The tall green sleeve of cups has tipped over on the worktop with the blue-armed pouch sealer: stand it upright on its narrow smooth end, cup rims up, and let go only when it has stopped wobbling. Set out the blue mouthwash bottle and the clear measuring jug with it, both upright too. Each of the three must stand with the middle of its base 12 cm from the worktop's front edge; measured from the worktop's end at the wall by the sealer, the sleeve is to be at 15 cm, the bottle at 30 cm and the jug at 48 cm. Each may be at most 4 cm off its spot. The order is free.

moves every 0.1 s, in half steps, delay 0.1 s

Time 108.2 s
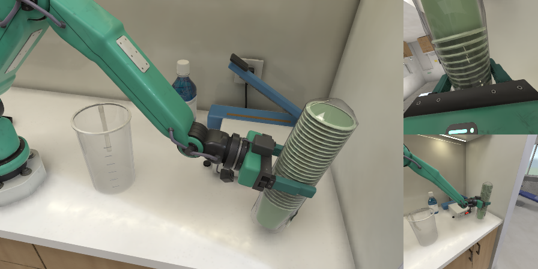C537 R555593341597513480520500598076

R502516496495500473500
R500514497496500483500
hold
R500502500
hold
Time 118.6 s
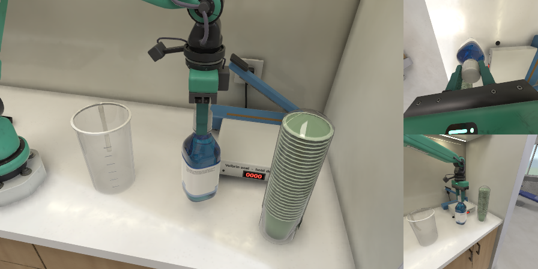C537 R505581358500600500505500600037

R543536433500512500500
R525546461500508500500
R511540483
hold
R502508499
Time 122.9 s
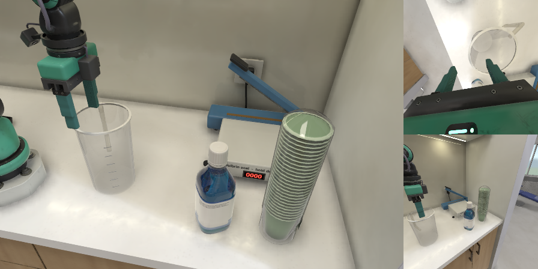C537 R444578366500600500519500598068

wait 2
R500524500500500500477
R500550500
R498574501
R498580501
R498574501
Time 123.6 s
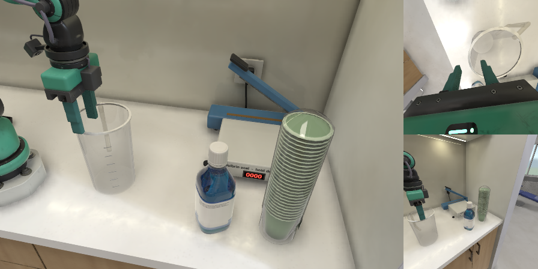C537 R444587366500600500519500598045

R500560500
R500538500
hold
hold
hold
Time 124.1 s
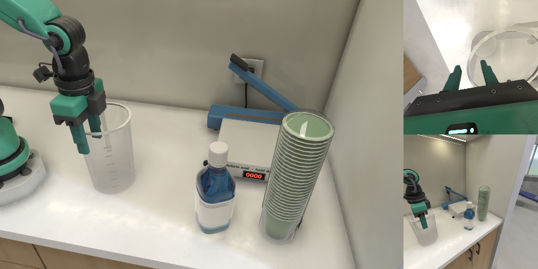C537 R444597366500600500519500598045

hold
R500500500500500500460
R500500500500500500460
R500500500500500500460
R500500500500500500480
hold
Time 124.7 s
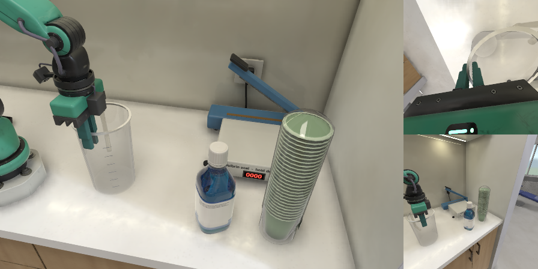C537 R444596366500600500519500598005

hold
R500488497
R503466495
R516450481
R537448461500502500500
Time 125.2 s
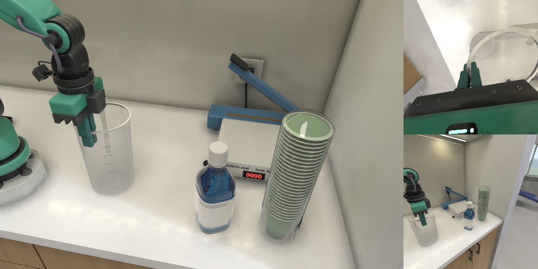C537 R444593365500600500519500598004

R561460438
R576478423
R581494419
R575512421
R559526437500498500500
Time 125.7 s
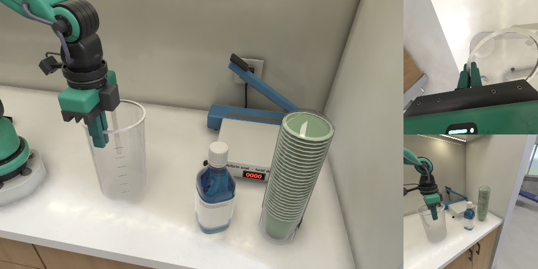C537 R457587352499600500520500598004

R537538461
R519536482
hold
R502510499
hold
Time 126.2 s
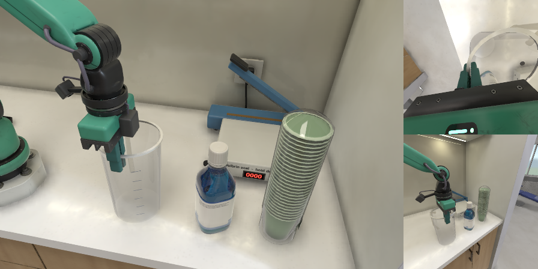C537 R464593345500600500519500598004

hold
hold
R500504500
R500510500
R500512500
R500510500
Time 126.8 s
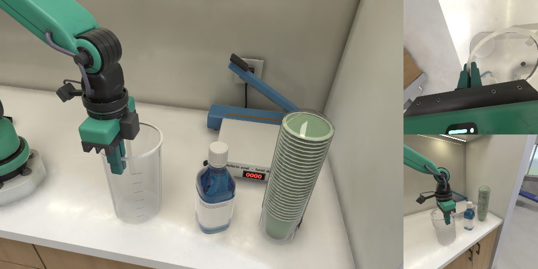C537 R464595345500600500519500598004

hold
hold
hold
R500502500500500500536
hold
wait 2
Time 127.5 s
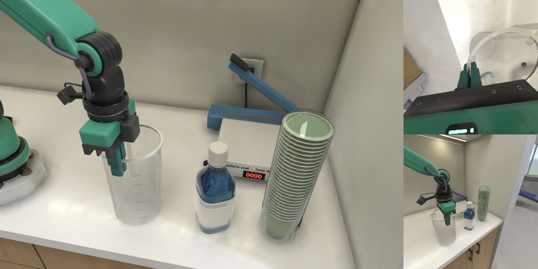C537 R464596345500600500519500598022

hold
hold
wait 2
R500476500500500500540
R500452500500500500540
R500424500499500498540
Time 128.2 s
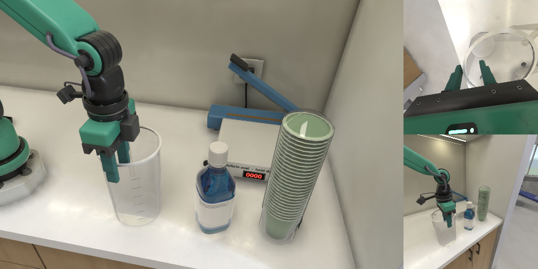C537 R464593345500600500519500598041

R500410500500500500540
R500404500500500500540
R500408500500500500529
R500424500
R500442500
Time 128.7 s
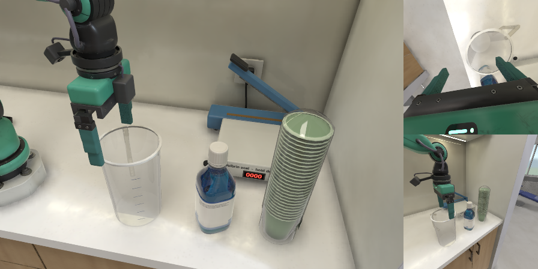C537 R464574345500600500519500598110

R500466500
hold
hold
hold
hold
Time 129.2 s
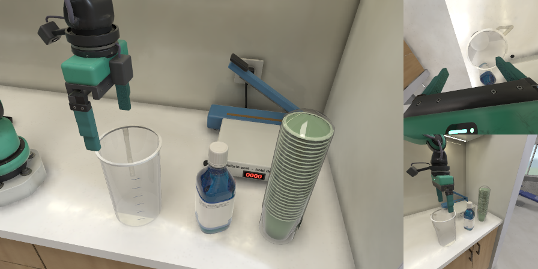C537 R464570345500600500519500598110

hold
hold
hold
hold
hold
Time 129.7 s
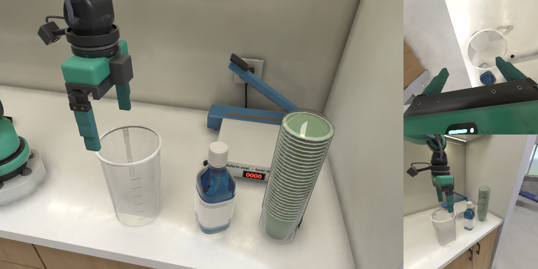C537 R464570345500600500519500598110

hold
hold
hold
hold
hold
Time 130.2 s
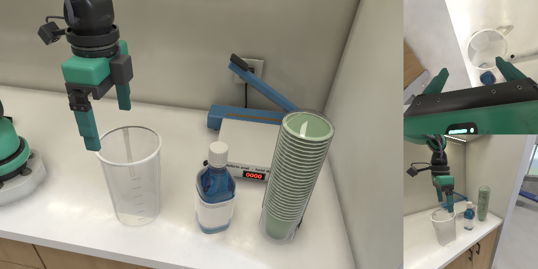C537 R464570345500600500519500598110

done
